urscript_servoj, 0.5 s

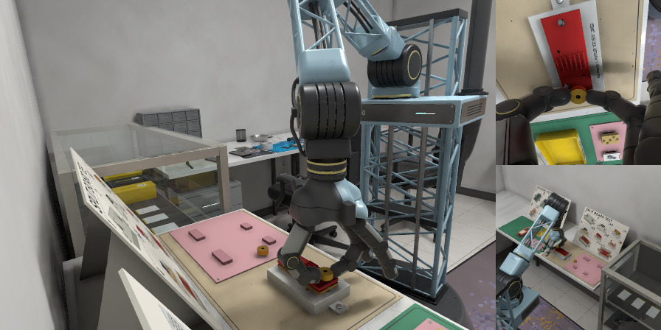R joints 4 60 31 87 -40 44 -112, 782 215 43, 1 0 -100, -91 40 -1, 19, tips 0 -22 157, 30 107 170, 0 20 159, -30 107 169. Torso joints 567. Camera 1173 480 357, -64 -73 -24, -74 67 -6
servoj([0.0645, 1.0398, 0.5473, 1.5210, -0.6971, 0.7729, -1.9553])
rq_move(223)
set_thumb([0.000, -0.022, 0.157])
set_index([0.030, 0.107, 0.170])
set_middle([0.000, 0.020, 0.159])
set_ring([-0.030, 0.107, 0.169])
set_torso([0.567])

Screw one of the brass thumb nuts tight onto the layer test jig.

servoj([-0.0616, 0.9886, 0.3405, 1.5188, -0.4388, 0.7011, -1.1612])
rq_move(248)
set_thumb([0.000, -0.018, 0.155])
set_index([0.030, 0.099, 0.174])
set_middle([0.000, 0.011, 0.155])
set_ring([-0.030, 0.095, 0.176])
